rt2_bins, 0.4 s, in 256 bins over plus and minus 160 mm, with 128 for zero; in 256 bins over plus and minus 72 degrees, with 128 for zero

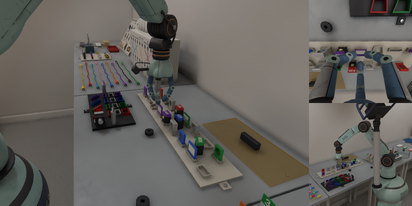R 449 240 80, 0 0 -100, 52 86 0, 23, tips 0 -20 147, 17 9 147, -17 9 147. Base. Camera 185 -399 393, 32 84 -43, 94 -35 3

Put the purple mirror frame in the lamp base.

0 129 128 106 128 128 128 243 128 136 128 122 124 128 134 125 128 128 128 128
